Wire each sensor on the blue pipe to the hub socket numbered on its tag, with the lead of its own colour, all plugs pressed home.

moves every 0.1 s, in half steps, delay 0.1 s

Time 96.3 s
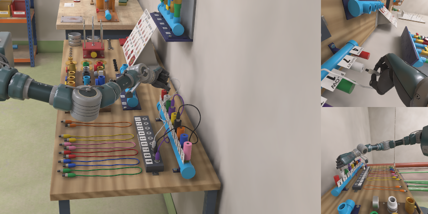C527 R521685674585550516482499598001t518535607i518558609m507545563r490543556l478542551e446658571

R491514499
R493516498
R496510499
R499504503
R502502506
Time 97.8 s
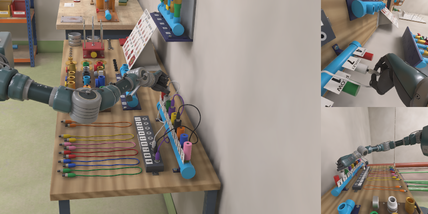C527 R521689674585550516482499598001t518535606i518558609m507545563r490543556l478542551e446661572

R489506498
R490510497
R495514498
R497520497i507472475
R496528495
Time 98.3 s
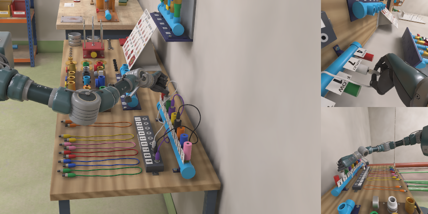C527 R520690674585549516482499598001t517535606i518558609m507545563r490543556l478542551e445662571

R496534495
R495534493
R495536491i507471476
R495532491
R497530492
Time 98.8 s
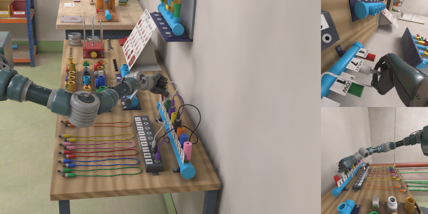C527 R520692674586549517482498598000t514537605i518560609m507545563r490543556l478542551e445664570

R500528494
R499514498e503494501
R499500503e506486504
R499498503
hold
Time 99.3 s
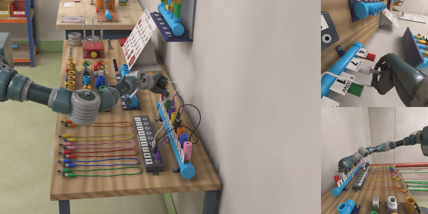C527 R520692674585550516482499598001t515537605i518560609m507545563r490543556l478542551e446662570

hold
R496498501t503514491i503482490
Rt499500500i500499500
Rt500499500i500501500
Rt500499500i499502500
R500498500t500498499i499502499
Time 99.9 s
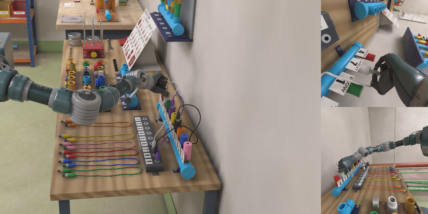C527 R520692674585550516482499598002t515535606i518561610m507545563r490543556l478542551e446662570

Rt500497499i499502499
Rt500492502i499506499m500499504r500498504l500499503
Rt501494501m500498507r500499504
Rt502496501i500503499m500498507r500498507l501498506
R495498504i500499500m499499507r500500504l500499503
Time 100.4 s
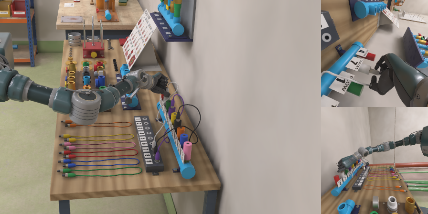C527 R521691673585550516482499598012t515529607i517567608m507544566r490542559l478541553e446661570

Rr500500503l500500503
R495498504i500499500m500501503r500500502l500500502
Rr500500502
Rr500500502
Rm500500501r500500502l501500501
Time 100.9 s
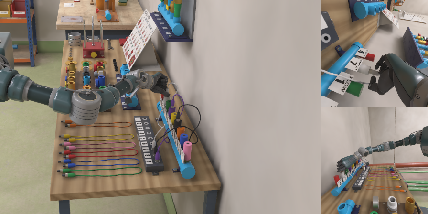C527 R520691674585550516482499598012t517528607i517566608m506544573r490541564l478540558e446661571

R485492499r500499501
R463482496r500499501
R439470490499500509500l500499501
R421462486497500520500
R417466481495500529500
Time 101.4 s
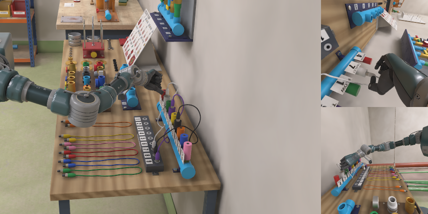C527 R511687672583554515482499598012t517528607i517566608m506543574r490540566l479539559e445661566

R424482472494500536500
R435500461492500539500
R441512453492500539500
R444520450492500539500
R447520451493500541500
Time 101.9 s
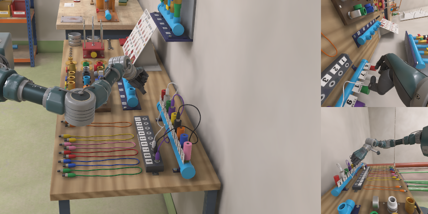C527 R493686662562578511482500598012t517528606i517566608m506543574r490540566l478539560e444655557

R447520451493500541500
R449522450492500539500
R449522450492500539500e486500467
R449524450492500539500e484504467
R447524451494500538500e486504471
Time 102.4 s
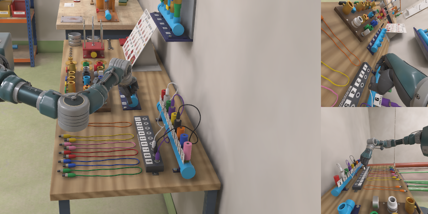C527 R478693647531595506482500598012t517528606i517566608m506543574r490540566l478539560e441655547

R444526450494500538500
R442530449492500539500
R437536448492500539500
R431544448492500539500
R426548448494500536500
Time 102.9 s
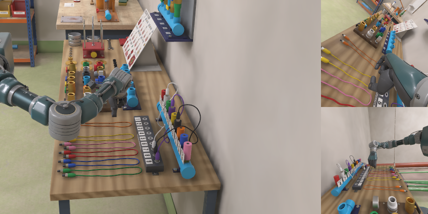C527 R462701633496600500482500598012t517528606i517566608m506543574r490540566l478539560e436658538

R424550448493500534500
R423550449493500534500
R423550449493500534500e467518465
R424552448493500534500e467512465
R433546456494500530500
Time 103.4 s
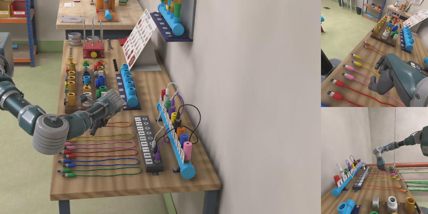C527 R441715618465594494482500598012t517528606i517566608m506543574r490540566l478539560e427664528

R446536466496500525500
R465522478497500516500
R484510491498500507500
hold
R498500501
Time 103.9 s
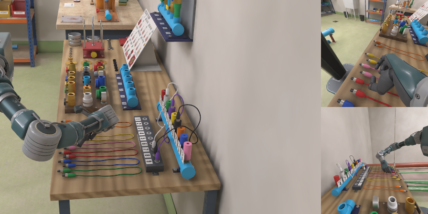C527 R431721611451587491483500598012t517528606i517566608m506543574r490540566l478539560e421666523

hold
R494506500
R487516500
R481526500
R480532498
R478530497500502500500
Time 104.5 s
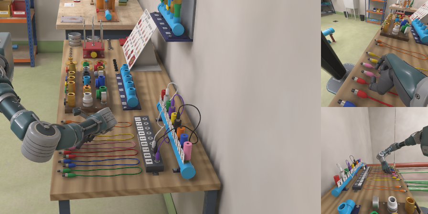C527 R429725611451587491482500598012t517528607i517566608m506543574r490540566l478539560e421668522

R478520497
R483512500
R490504501
hold
hold
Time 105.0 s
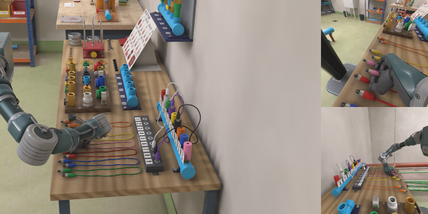C527 R425729610451587492483500599012t517528606i517566608m506543574r490540566l478539560e418669521

hold
Rt500505500i500495500
hold
Ri500495500
Ri501495500
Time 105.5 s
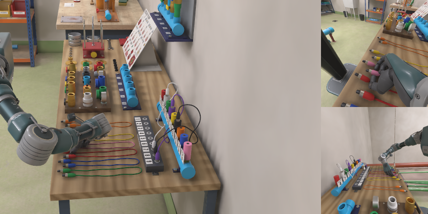C527 R425729610451587491483500599007t517531607i518563608m506543574r490540566l478539560e418669521

Rt500501500i501495500
Rt500502500i501495500
Rt501503498i501495498
Rt501513493i502487492m500500497r500500497l501501498
Rt502522487i504480486
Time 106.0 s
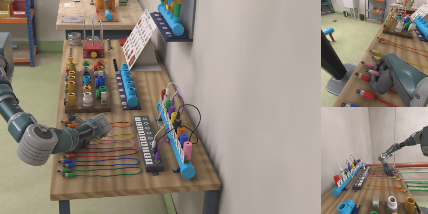C527 R425729610451587492483500599003t518533607i519558608m506544574r490540566l478539560e418669521

Rt503524485i505478484m500500497r500500497l501500497
Rm500500497r500500497l500500497
Rt502520488i504480487m500500497r500500497
Rt502516491i504484490m500500497r500500497l500500498
Rt501513493i503486492m500500497r500500497l501501498
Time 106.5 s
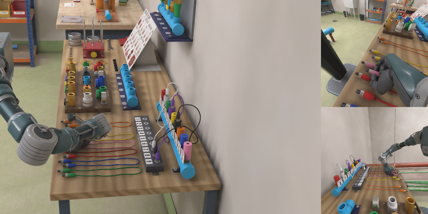C527 R425729610451587492483500599001t518534606i518558608m507544569r490540561l479539555e418669521

Rt501515491i503484490m500500497l501501498
Rt502518490i504482489m500500497r500501497l500501498
R498496501t503522486i505478485m500500497l500500498
R503474501501500496500t503526482i505475480l500501498
R510450505501500491500i506475480m500501498r499501499
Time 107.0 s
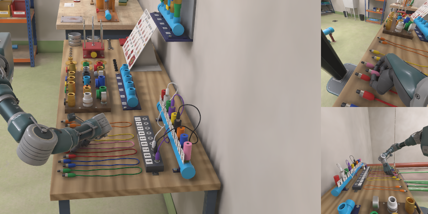C527 R425729610451587491483500599001t518534607i518557609m507544565r490541557l479541552e418669521

R522436509501502478500t503522486i505478484m500501498r499501498l500501499
R534434513501502468500t502518489i504482488m500501498l500501498
R541436515502504463500t501515491i503485490m500501498r500501499e503462490
R541440515504504463500m500501500r500502500l500501500e504462494
R541442515504504463500
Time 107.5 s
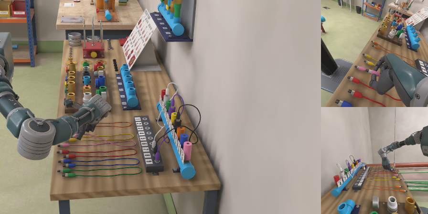C527 R433714612470595494485502599002t518534607i518557609m507545561r490542555l478542550e419662519

R544444516501504461500
R551448518501504461500
R556454521503502461500
R565460522504502463500
R574464523502504463500
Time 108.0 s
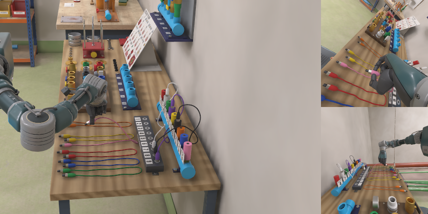C527 R447700617505600497490503599002t518534607i519558609m507546562r490543556l478543550e421655519

R581468525501504461500
R581470526503504461500
R581470526503504461500t502516491i503483489m500499501l500499500e520492521
R581470526503504461500t502519488i503481486
R583470526501504461500t503522486i505478484
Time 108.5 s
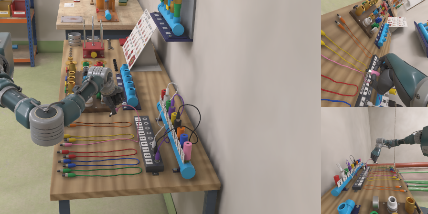C527 R470692623538592499494503600002t518534607i519557609m507546562r490543556l478543550e427653524

R583472526501504461500t503524484i505476482
R584472528503502461500t504527481i506474479
R581476526503502461500t504529478i507473476
R576486524503504461500
R567506523501506461500
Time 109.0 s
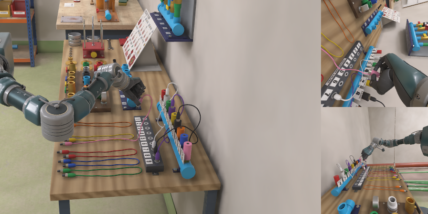C527 R494684630567574500498502600001t518535607i518558609m507545563r490543556l478542550e432654532

R541550515501508466500i507472476
R518586504501510472500
R503602484501518478500
R499594462499526485500t504526480i507473477
R500574445499530492500t504527480
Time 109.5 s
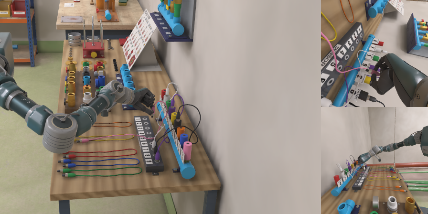C527 R506697632584553493508500600001t518535607i518558609m507545563r490543556l478542550e431670536

R505552437499532496500t504528478i507472475
R506542445499524498500t504527480i507473478m500500499e478520486
R503534461500512500500t504523484i506476482m500501498r500500499
R500520481t503519488i505480486r500501498l500501499
Rt502515491i504483489
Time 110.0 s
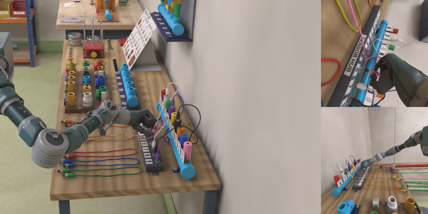C527 R507712617583550475530499595001t518535607i518558609m507545562r490543556l478542550e424680533

Rt502514492i504484490r500500499
Rm500500501r500500501l501499501
hold
hold
R500498500
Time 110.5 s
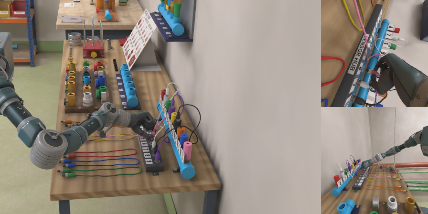C527 R507713617582551475530499595002t518534607i518557609m507546562r490544555l478542550e423680533

hold
hold
hold
R492506503
R488512502
R490512501
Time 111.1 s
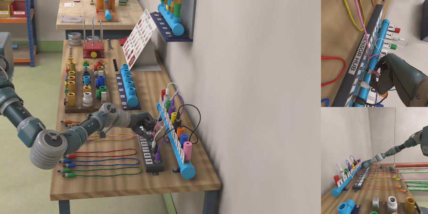C527 R507714616582551475530499595002t518534607i518557609m507546562r490544555l478542550e423680533

R496508501
R501504502
R505502502
R507502502t502517490i504483488m500499501r500499500
R505500502t501515492i503485490
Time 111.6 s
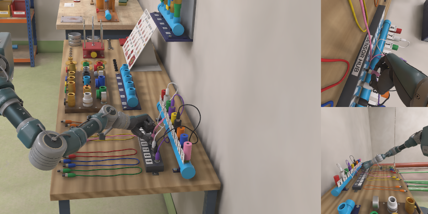C527 R507715617582551475530499595002t518534607i518557609m507546562r490544555l478542550e422682533

R499502503
R494504502i503485490
hold
Rt502518489i503482487
Rt503521487i504480485
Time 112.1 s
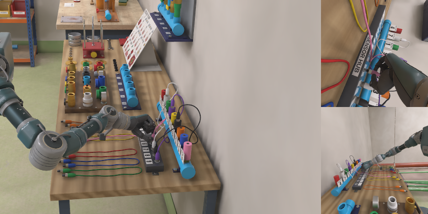C527 R507716617582551475530499595002t517534607i519557609m507545563r490543556l478542550e422682533

Rt504523485i505478483
R496502501t504527481i506474479
R492504503t505529478i507473476
R491508503
R491512503
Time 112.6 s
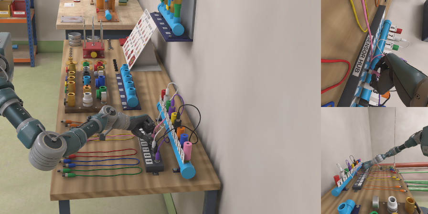C527 R507716617583550475530499595001t517535607i518557609m507545563r490543556l478542550e422682533

R492512503
R494520500500500500500
R493526498
R493532498
R490534497
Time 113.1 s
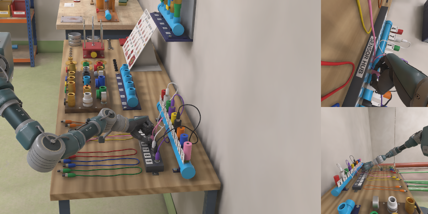C527 R506718617583549475530498595001t517536606i518558609m507545563r490543556l478542550e421684533

R490534497
R490532495
R492530494
R494526496
R496512501
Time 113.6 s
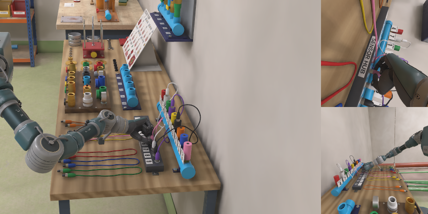C527 R506719616584549475530497595000t514537605i518560609m507545563r490543556l478542550e420685533

R499498504t508526481
R499496504
hold
hold
R497496503t503515491i504483490
Rt499500500i500499500
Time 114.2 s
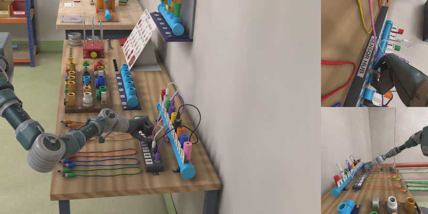C527 R506719616583550475530499595000t515537606i518560609m507545563r490543556l478542550e421684533

Rt500499500i500501500
Rt500499500i500502500
Rt500499499i500503499
Rt500498499i500503499
Rt500492501i499506499m500499504r500499504l500499503
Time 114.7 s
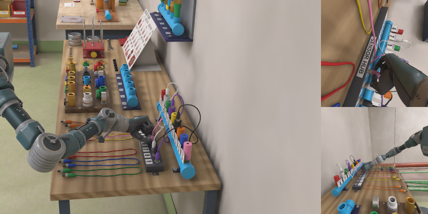C527 R506718617583550475530499595004t515534606i518562609m507545563r490543556l478542550e421684533

Rt501492501i499504499m500498507
Rt502496500m500498507r500498507l501498506
R487492505t502500500m500500506l501499503
R466482512m500501505r500500503
R443470520501498508500r500500502l500500502
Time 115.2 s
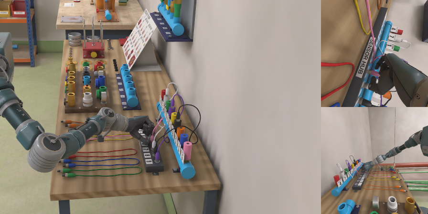C527 R504717617583550475530499595012t517527606i517567608m507543572r490541563l479540556e421684533

R428460525501496521500r500500502
R433460521502494529500
R450470515502492535500r500500502l500500502
R469478509503490537500e521450493
R480480505503490539500
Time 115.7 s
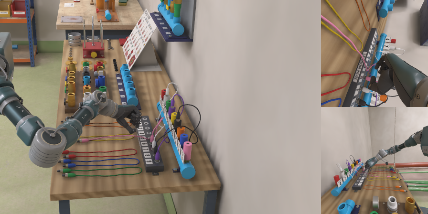C527 R489709622570568480524504597012t517528606i517567608m507544574r490541566l478539559e423677531

R485482501503492539500l501500501
R486484503503492539500
R488486502503490537500
R491488503503490537500
R490488501503492539500
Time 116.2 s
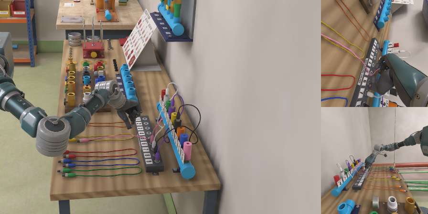C527 R485706622545588486513509599012t517528606i517567608m507544574r490541566l479539560e428667530

R488490502503492539500
R486490503503490537500
R485494505503490537500
R484496503503492537500
R480500505503492537500
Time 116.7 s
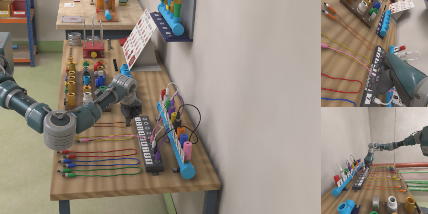C527 R481705622513599490501510600012t517528606i517567608m507544574r490541566l479539560e432664535

R479504505503492537500
R475508507501490538500
R471512508501490538500
R467514509503492537500
R465516510503492537500
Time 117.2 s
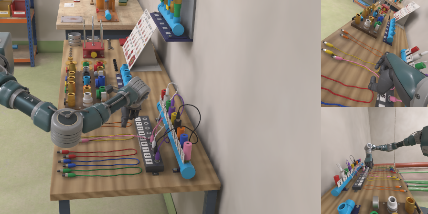C527 R473707624479597491490507599012t517528606i517567608m507544574r490541566l479539560e436666542

R465518510503492537500
R468518511501492534500
R473514507501494527500
R480508505500496517500
Re504498505
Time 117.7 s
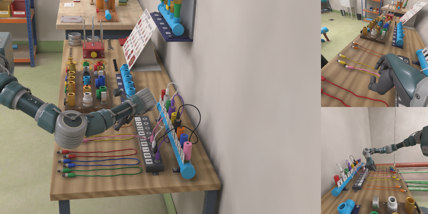C527 R465710626452587491482501598012t517528606i517567608m507544574r490541566l479539560e437672549

hold
hold
hold
R482504502500496500500
R463512503500494500500
